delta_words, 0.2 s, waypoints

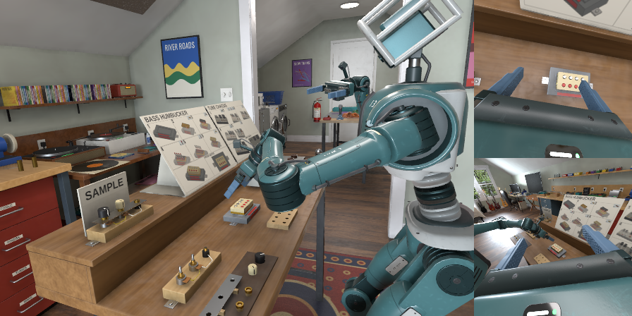R 315 44 1194, -89 13 -43, -45 -13 88, 110. L -16 330 965, -55 79 28, 45 0 89, 110. Base. Camera 458, -1 23 97, 100 5 0

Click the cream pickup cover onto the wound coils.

R right 0 L left 9 up 18 near 47 cw 3 B500500500
